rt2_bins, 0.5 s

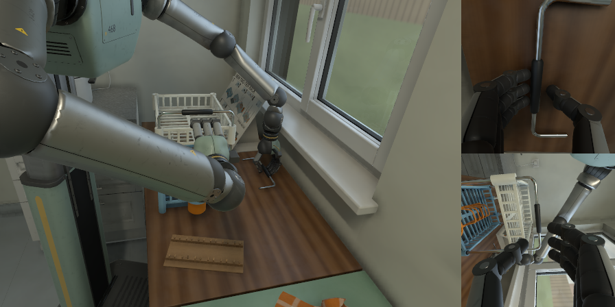R 362 -99 360, -35 94 -1, -1 1 100, 28, tips 0 -23 145, 23 22 147, 0 22 147, -23 22 147. L 557 336 18, 0 -1 -100, -93 -37 0, 24, tips 0 21 145, 23 -19 147, 0 -20 147, -23 -19 147. Base. Camera 481 -762 689, -6 87 -49, 99 11 8

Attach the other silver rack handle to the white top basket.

0 128 128 128 128 128 128 200 128 128 128 128 128 128 128 128 128 128 128 128 128 128 128 128 128 128 255 128 125 128 128 133 128 128 133 128 128 133 128 128 128 128
